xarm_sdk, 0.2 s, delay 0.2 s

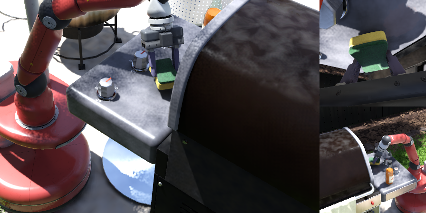R 581 80 922, 37 -26 -89, 59 81 0, 54. Camera 1065 -716 1734, -36 59 -72, 81 58 7
arm.set_servo_cartesian([581.1, 79.9, 922.2, 179.7, 26.7, 143.9])
arm.set_gripper_position(420)

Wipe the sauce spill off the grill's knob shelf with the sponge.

arm.set_servo_cartesian([581.2, 79.9, 914.5, 179.8, 26.8, 143.9])
arm.set_gripper_position(408)
